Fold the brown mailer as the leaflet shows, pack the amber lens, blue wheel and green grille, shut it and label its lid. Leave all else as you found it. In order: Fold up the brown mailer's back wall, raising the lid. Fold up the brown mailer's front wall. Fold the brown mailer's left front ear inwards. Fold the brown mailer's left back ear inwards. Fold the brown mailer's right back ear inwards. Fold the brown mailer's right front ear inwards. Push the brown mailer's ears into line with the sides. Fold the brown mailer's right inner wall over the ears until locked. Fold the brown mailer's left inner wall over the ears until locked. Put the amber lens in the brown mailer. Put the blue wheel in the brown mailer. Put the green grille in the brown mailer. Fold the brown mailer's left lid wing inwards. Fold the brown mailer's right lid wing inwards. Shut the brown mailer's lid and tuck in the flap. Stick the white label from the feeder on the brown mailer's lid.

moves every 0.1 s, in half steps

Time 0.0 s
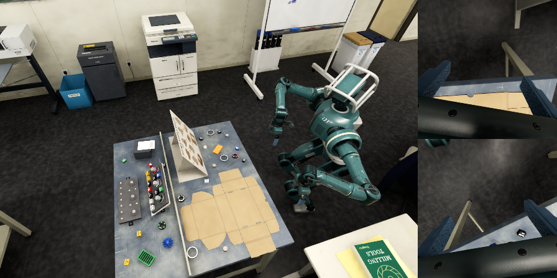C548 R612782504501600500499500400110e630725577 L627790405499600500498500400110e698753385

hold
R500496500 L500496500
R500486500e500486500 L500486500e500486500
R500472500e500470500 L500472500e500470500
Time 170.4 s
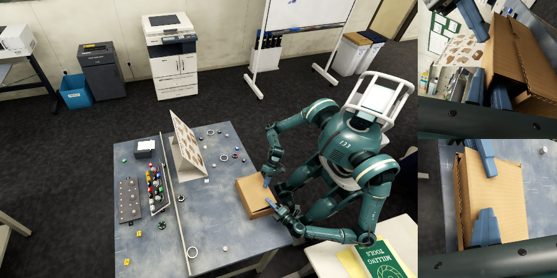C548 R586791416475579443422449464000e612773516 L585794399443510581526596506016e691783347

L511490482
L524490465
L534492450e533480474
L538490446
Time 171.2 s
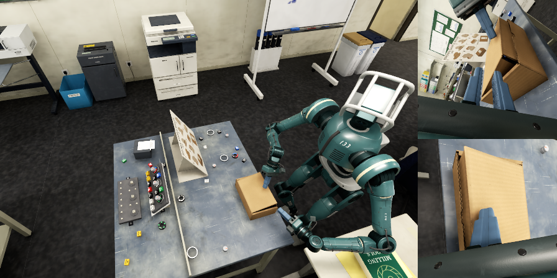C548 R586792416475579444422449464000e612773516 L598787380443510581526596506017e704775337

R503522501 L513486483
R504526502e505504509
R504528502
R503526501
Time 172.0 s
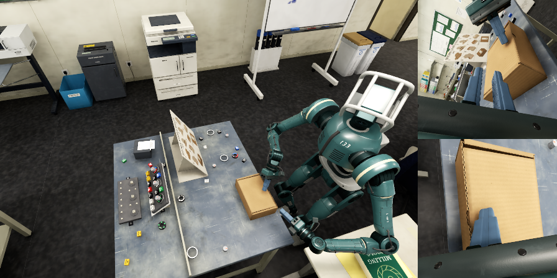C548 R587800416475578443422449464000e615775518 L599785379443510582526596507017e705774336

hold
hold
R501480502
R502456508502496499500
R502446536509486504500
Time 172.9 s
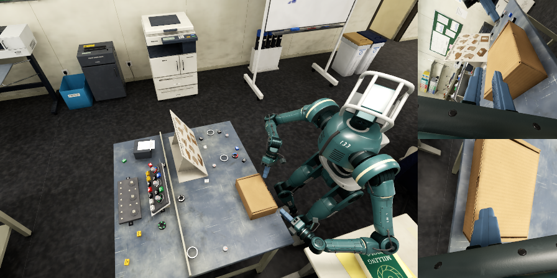C548 R588789435482585451436452440000e611764533 L599785379443510582526596507017e705774336

R507490607525462511500
R506490610527460510500
R506490610527460510500
R508490609527462510500
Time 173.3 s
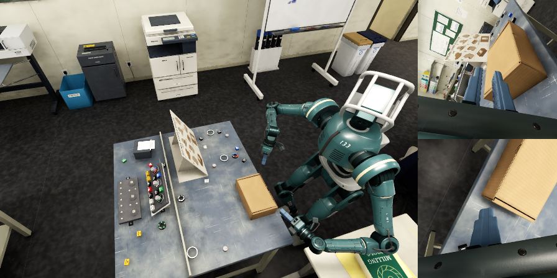C548 R589787458487592463460461417000e615752549 L599785379443510582526596507017e705773336

R509490611527462510500
R508490609527462510500
R507490607527462510500
R507490607527460510500
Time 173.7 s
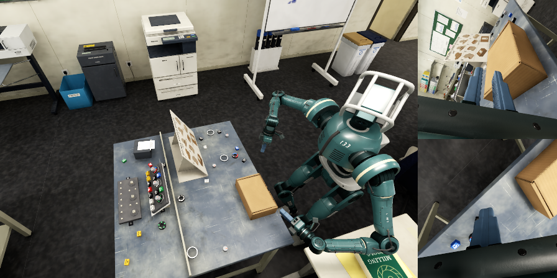C548 R591784481488597477488475404000e624739563 L599785379443510582526596507017e705773336

R508490609527460510500
R507490604524464509500
R505490596522466510500
R505492580518472508500
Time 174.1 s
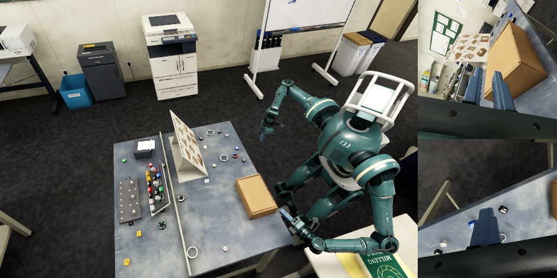C548 R592782503485598490516492402000e638723573 L599785379443510582526596507017e705773336

R505494560515478505500
R503498533508488502500
hold
hold
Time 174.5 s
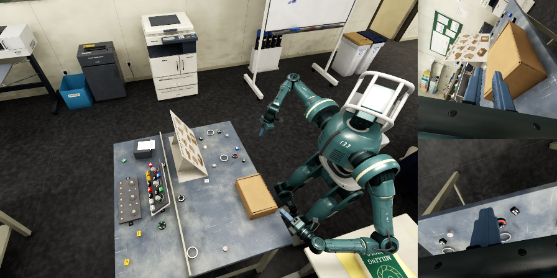C548 R593782511483598495526499403000e644716575 L599785379443510582526596507017e705773336

hold
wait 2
B498499503
B495497507
B491494513
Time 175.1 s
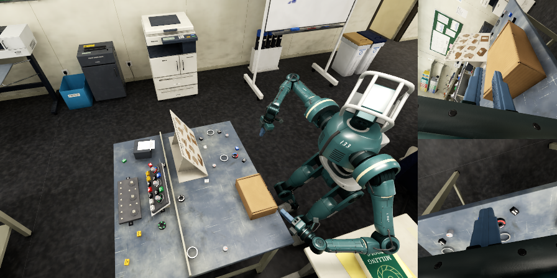C548 R593782510484599495527499404000e643716575 L600785378442510581526596507017e707773337

B487491519
B482488525
B478485530
B475483535
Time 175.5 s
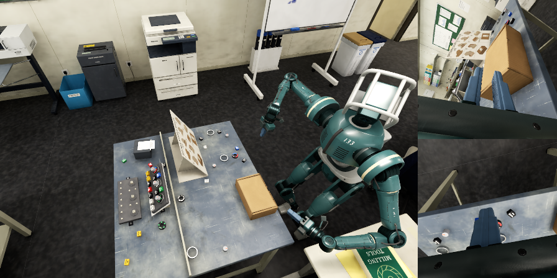C548 R594782510484599494533499406000e640716578 L611785379437510577526596509017e720773345

B472481540
B469478545
R501500502501500502500 B466475550
R499500503 B462473554
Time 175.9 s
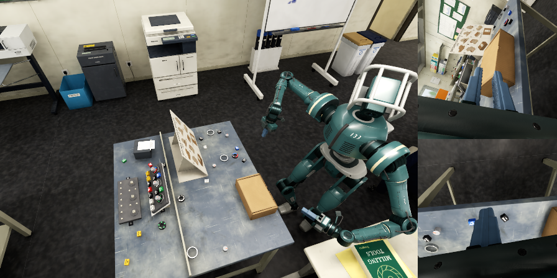C548 R597781509484598492545500411000e633716583 L630785381427510568524596512017e743773362

B459471558
B456468563
B454466567
B452465570
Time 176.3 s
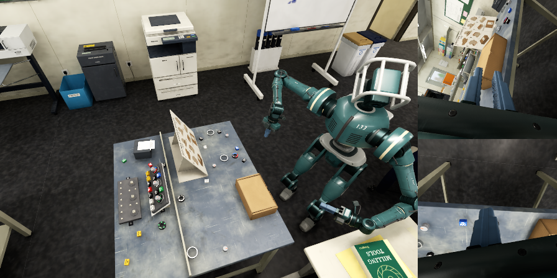C548 R601782509486598489561500420000e624716588 L657785389416510554522596516017e772773390

B450463573
B448461576
B446459580
B445458582
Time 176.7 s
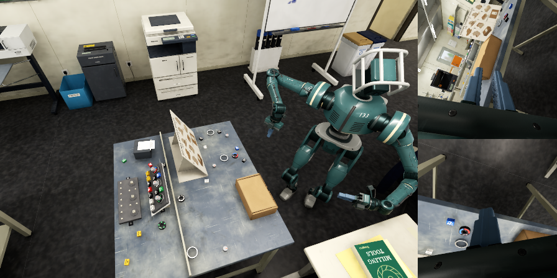C548 R606781509489598487577500436000e611716591 L688785405406510534517596520017e799773431

B443457584
B442456585
L498500501 B441455587
B441454588
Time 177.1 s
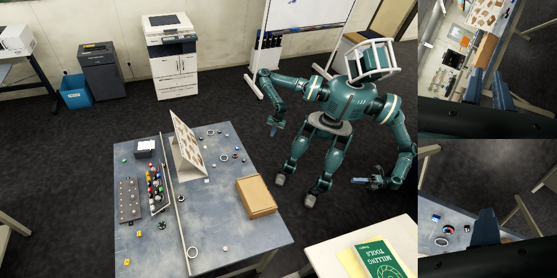C548 R612781511492598484590500457000e595716591 L716785430401510510512596524017e817773483

B440454588
B440454589
R500500500 B440455589
B440455588
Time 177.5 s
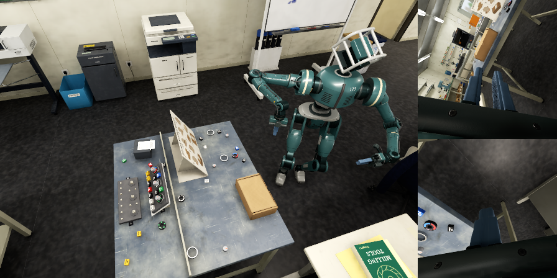C548 R616781514497598483598500482000e580716587 L739785463402510483505596526017e822773541

B441455587
B442455586
B443456584
B443457583
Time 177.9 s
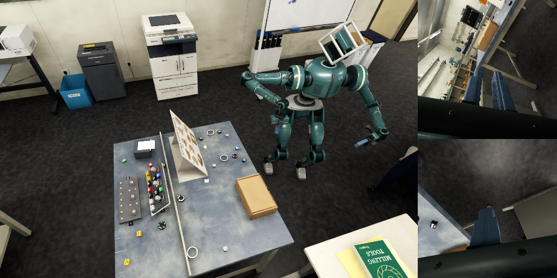C548 R620781518501598482600500507000e566716580 L751785499409510459498596527017e813773596

B445459581
B447460578
B449462576
B450463573
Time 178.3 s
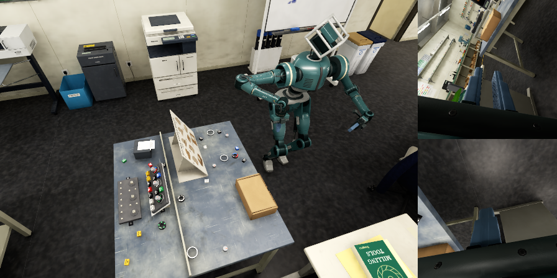C548 R623782522505598483595500530000e556716570 L755785535421510439492596526017e792773643

B452465569
B455467565
B458470561
B461472557
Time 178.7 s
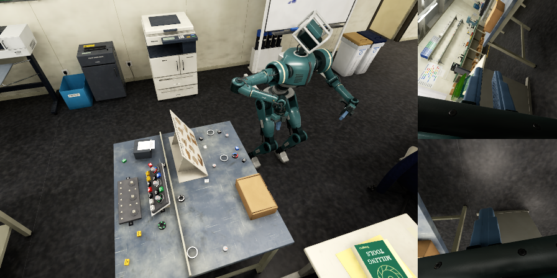C548 R624781527508598484588500548000e549716561 L751785564434510425487596524017e766773678

B463474553
B466476548
B469479544
B473481539
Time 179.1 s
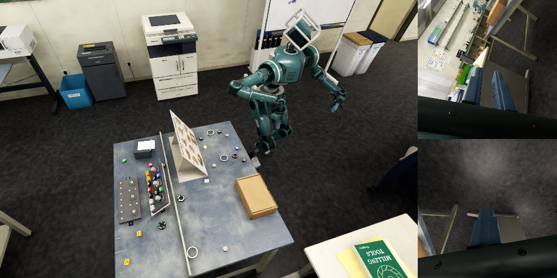C548 R624781530511598486580500560000e546716553 L744785586446510416484596522017e743774700

B477484534
B481486528
B484489522
B488492517
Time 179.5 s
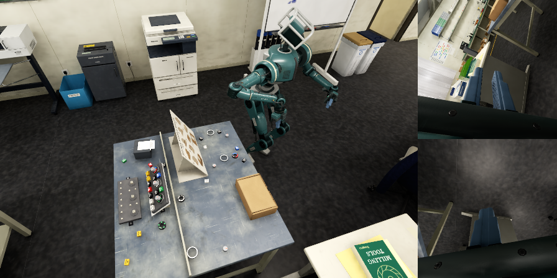C548 R624782532512598487574500567000e544716547 L739785598453510412482596520017e728774712

B492495511
B496498506
B495498498
B489493488
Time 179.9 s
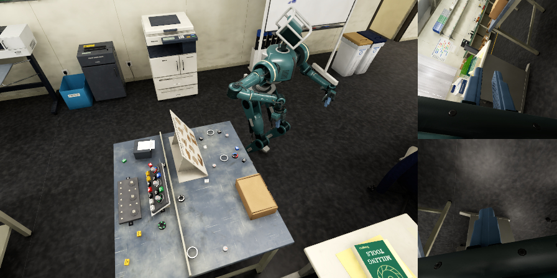C548 R624782532512598487573500568000e543716547 L737785601455510411482596520017e724774714

B478486475
B466480464
B456475454
B449472446
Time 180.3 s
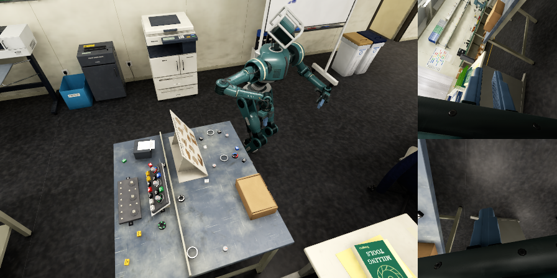C548 R598782538511598486579500561000e519716560 L718785595447510416484596522017e716774709

B444470441
B442469439
B443469440
B447471443
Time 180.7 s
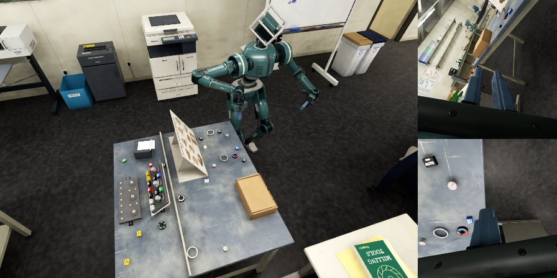C548 R553782555508598484589500546000e480716591 L681785590433510427488596524017e699774703

B453474449
B461478458
B471483468
B482490480
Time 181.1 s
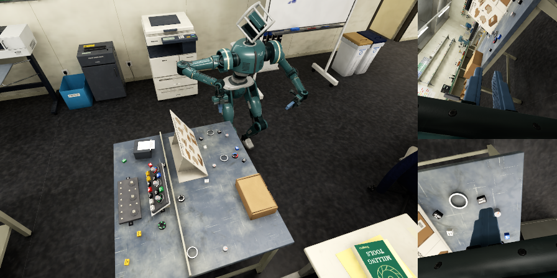C548 R523781573506598483594500534000e455716617 L654785591424510436491596525017e687774700

hold
hold
hold
hold
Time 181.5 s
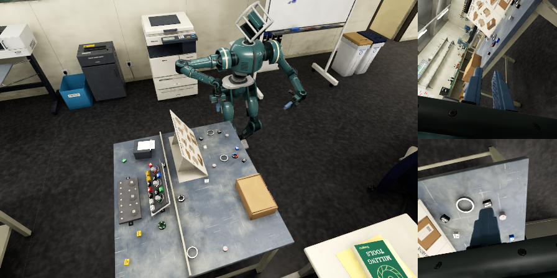C548 R521782574506598483594500533000e453716620 L652785591423510437491596526017e686774700

hold
hold
R496500498500500500540
R471504494497498506500
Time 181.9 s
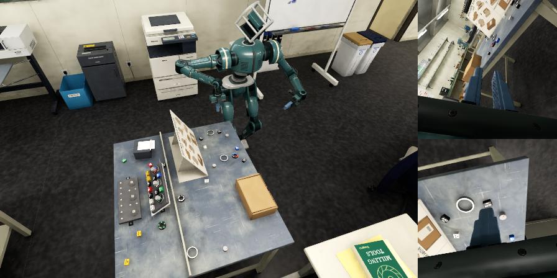C548 R520781574506598483594500533000e452716620 L652785591423510437491596526017e686774700

R443508489494496513500
R416512482489494518500
R398514476489492520500
R389514472488492523500
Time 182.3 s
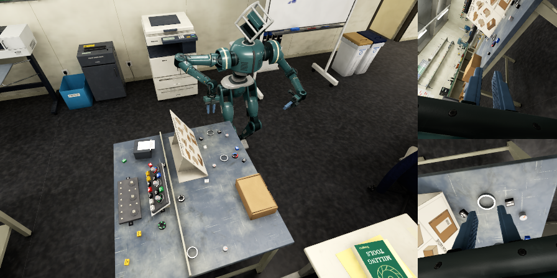C548 R504784570495597477592513537036e451707628 L652785591423510437491596525017e686774700

R387516473488492523500
R386516476486492524500
R386514476486492524500
R387514473486492524500
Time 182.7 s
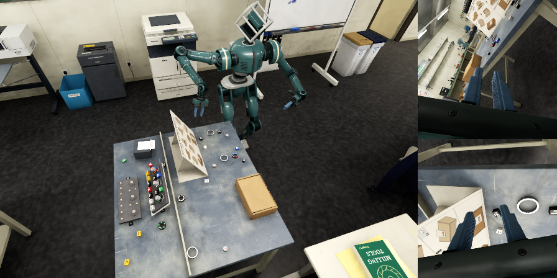C548 R480787565481592467586532540040e452697634 L652785591423510437491596525017e686774700

R387514473488492523500
R388516475488492523500e498494513
R385514474486492524500
R387514473486490524500
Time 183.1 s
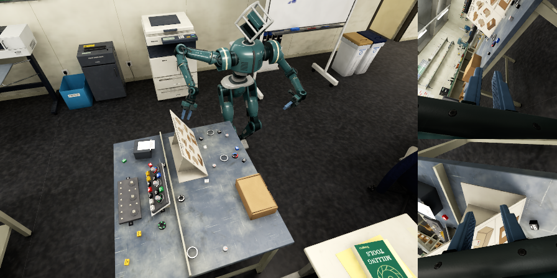C548 R456790559468585457576550541040e452696636 L652785591423510437491596525017e686773700

R388516475488492523500
R390516474486492524500
R390514469486490524500
R391512464485486525500
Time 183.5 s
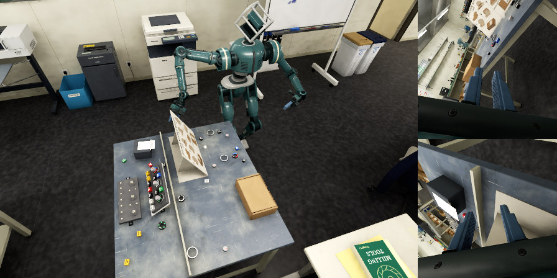C548 R433794553458574447563566541040e451699634 L652785591423510437491596525017e686773700

R395510455486482527500
R412506440484476528500
R432498426484468528500
R463490417486462527500
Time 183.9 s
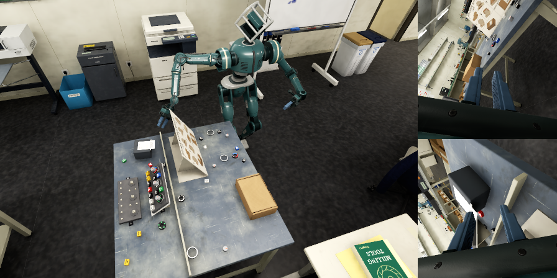C548 R413795541456558432541581542040e450710630 L652785591423510437491596525017e686773700

R488484416488460523500
R505486430492466518500
R507488448494476513500
R503492470495486507500
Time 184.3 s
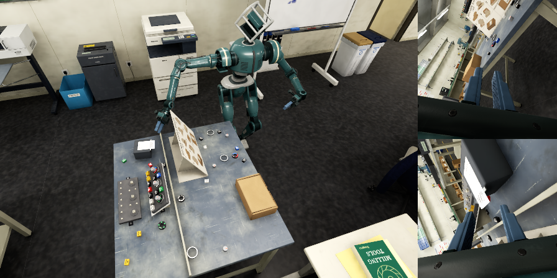C548 R412792526467548419519588544040e451718625 L652785591423510437491596525017e686773700

hold
R502500499
hold
hold
hold
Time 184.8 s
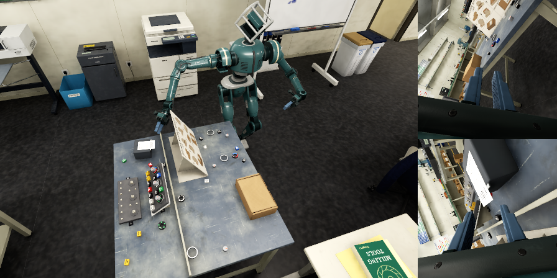C548 R412792525468547417517588544040e451718625 L652785591423510437491596525017e686773700

R502498499
hold
hold
hold
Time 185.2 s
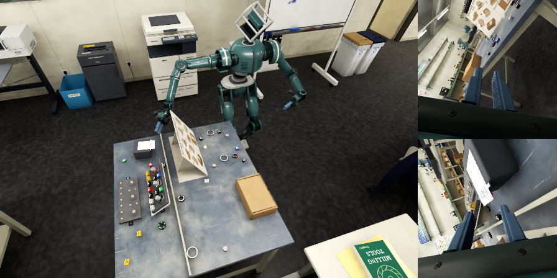C548 R413792525468547417517588544040e451718625 L652785591423510437491596525017e686773700

R494514485
R487526470500498500500
R483532459
R480530461
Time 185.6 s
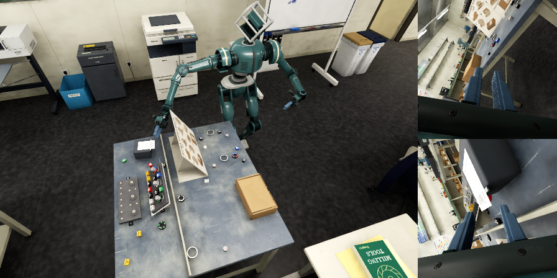C548 R410797519469547417516588544040e453723618 L652785591423510437491596526017e686773700

R483524463
R484514465500500500500
R485506467
R488502472
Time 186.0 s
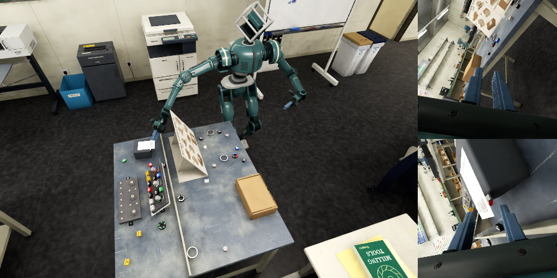C548 R407800512470547417516588544040e459731608 L652785591423510437491596525017e686773700

R494500482
hold
hold
R500500500500500500460
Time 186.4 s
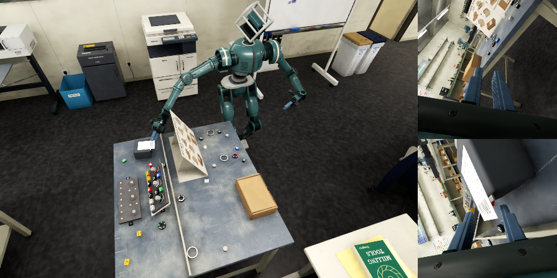C548 R407800510470547417516588544040e461732606 L652785591423510437491596525017e686773700

hold
hold
hold
hold
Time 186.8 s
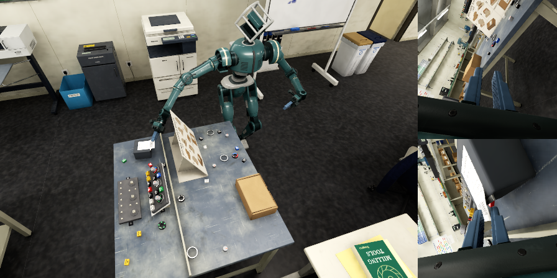C548 R406800510470547417516588544008e461733606 L652785591423510437491596525017e686773700

hold
hold
hold
hold
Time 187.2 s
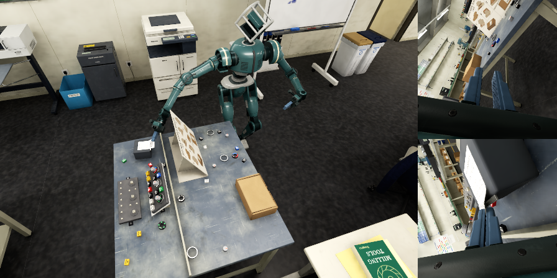C548 R406799510469546417516589543000e461733606 L652785591423510437491596525017e686773700

hold
R500490500498500501500
R498470501494500501500
R494450501490500503500
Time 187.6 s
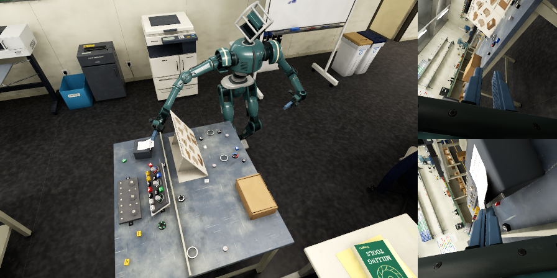C548 R406795510469543415515590540000e460731607 L652785591423510437491596526017e686774700

R493444500489500504500
R490440499487500505500
R492438502486500504500
R495434519484500505500
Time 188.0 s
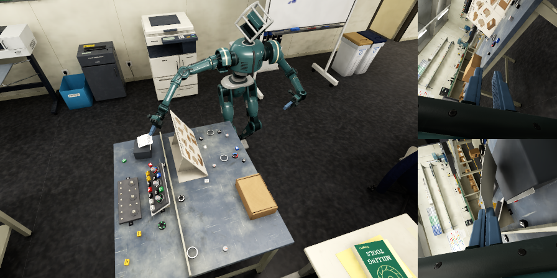C548 R404782510467534412512594532000e456726613 L652785591423510437491596525017e686773700

R502436543485500506500
R514452575490502506500e464450590
R527468598493504504500e468454604
R531480609492504502500e480454604
